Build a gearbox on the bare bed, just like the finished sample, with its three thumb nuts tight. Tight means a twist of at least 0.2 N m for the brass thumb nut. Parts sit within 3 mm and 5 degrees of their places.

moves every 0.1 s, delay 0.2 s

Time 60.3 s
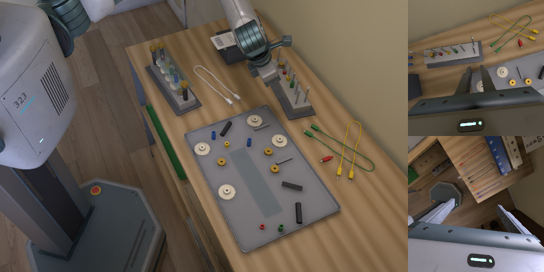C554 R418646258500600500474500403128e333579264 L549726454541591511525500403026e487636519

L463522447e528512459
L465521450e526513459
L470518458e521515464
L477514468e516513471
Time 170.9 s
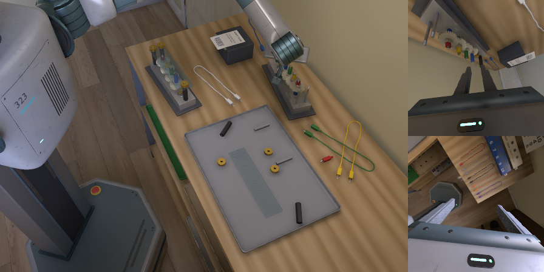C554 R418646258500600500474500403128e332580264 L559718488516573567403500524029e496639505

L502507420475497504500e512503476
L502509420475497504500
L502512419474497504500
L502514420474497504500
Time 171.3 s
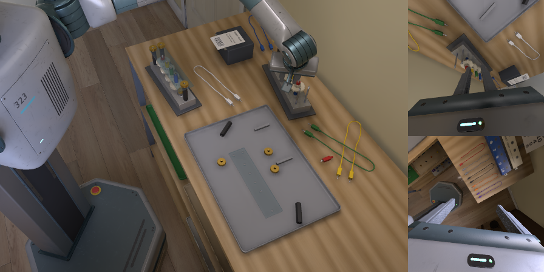C554 R418646258500600500474500403128e332580264 L559720462509589545402500520029e500640498

L502517421475497503500
L502519421475497503500
L502520422475497502500
L502521422475497502500
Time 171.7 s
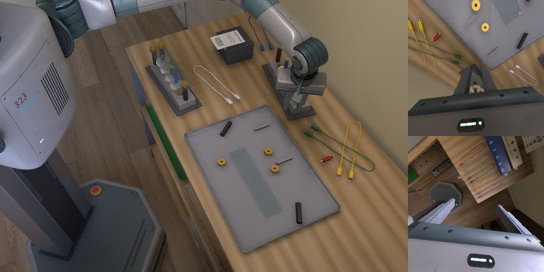C554 R418646258500600500474500403128e332580264 L559725436503598519401499517029e503643490

L502520422475497502500
L502520422475497502500e506529475
L503520422475497501500e504529476
L504519423475497501500
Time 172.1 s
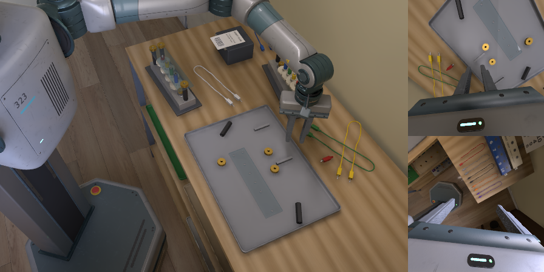C554 R418646258500600500474500403128e332580264 L558732410498600492401499514029e506652482

L503519425476497501500
L503517428477498501500
L502514440480498500500
L502511453484498500500
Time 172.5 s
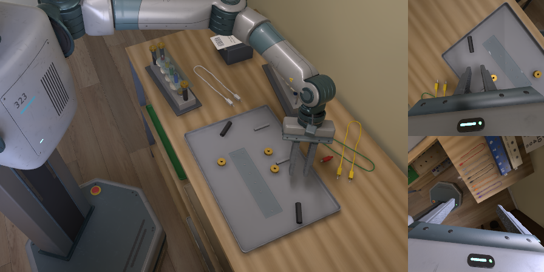C554 R418646258500600500474500403128e332580264 L558737388496595469401499511029e507661473

L501506472
L501503487495499499500
hold
hold
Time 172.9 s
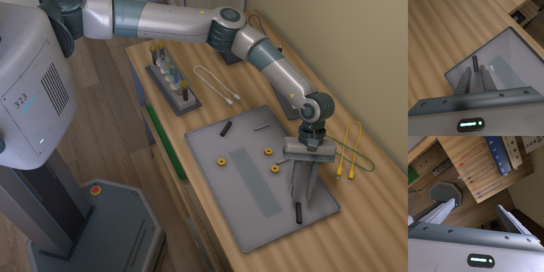C554 R418646258500600500474500403128e332580264 L559742370495587452400499509029e506670466

hold
hold
hold
L499499502
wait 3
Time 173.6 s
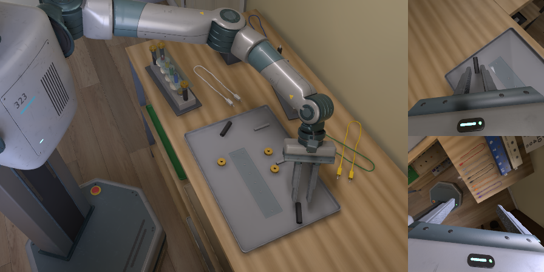C554 R418646258500600500474500403128e332580264 L559742369496587451400500509029e506670466

L499508502
L499516502
L498523502499500500500
L499523501
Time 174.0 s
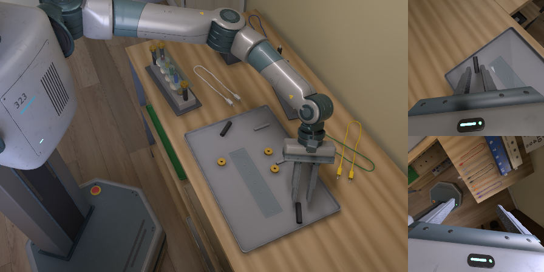C554 R418646258500600500474500403128e332580264 L559743370496587451400500509029e506671467

L499521501
L499516501
L500509501
L499504501
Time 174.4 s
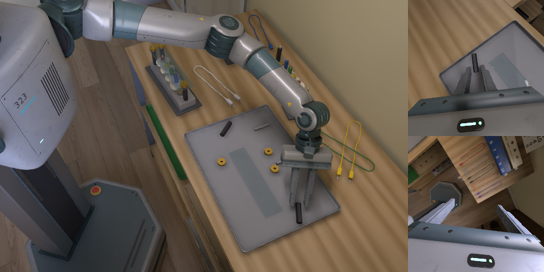C554 R418646258500600500474500403128e332580264 L558751370495587450400500509029e505675465

L499501501
L499500501500500500471
hold
hold
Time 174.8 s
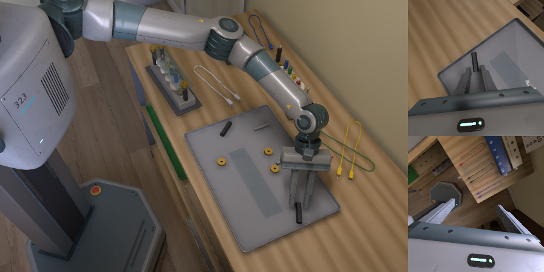C554 R418646258500600500474500403128e332580264 L559752370496586450400500509029e505677465

hold
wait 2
L500490501
L500479502501500500500
L500469508503500500500
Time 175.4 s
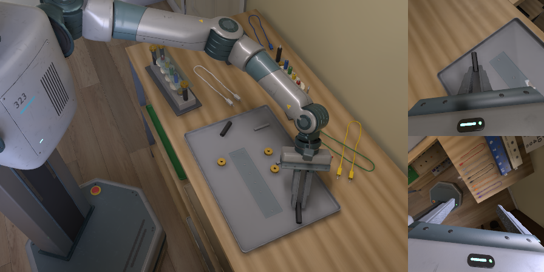C554 R418646258500600500474500403128e332580264 L558752370495587450400500509016e505677465

L500466516507501500500
L502470527512502499500
L504476536517503499500
L505481545521503499500
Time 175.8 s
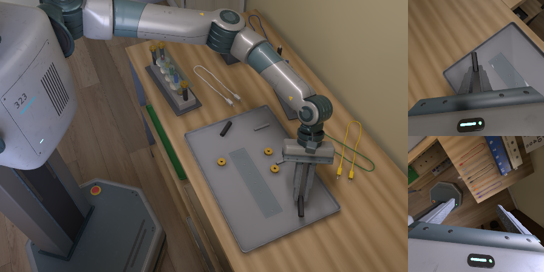C554 R418646258500600500474500403128e332580264 L559744373496589454400500509016e506672467

L506481550523503499500
L506481552524502498500
L506480553525502498500
L506480553525503497500
